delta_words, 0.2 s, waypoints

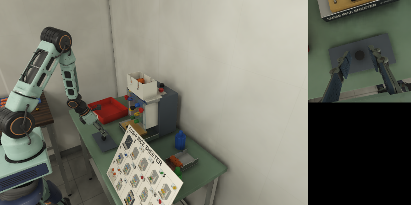R -322 755 1017, 38 90 22, 53 -1 -85, 46. Base. Camera 841, 0 48 88, 100 0 0

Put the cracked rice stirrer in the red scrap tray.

R right 30 up 90 away 10 cw 1 tipright 4 B500501500
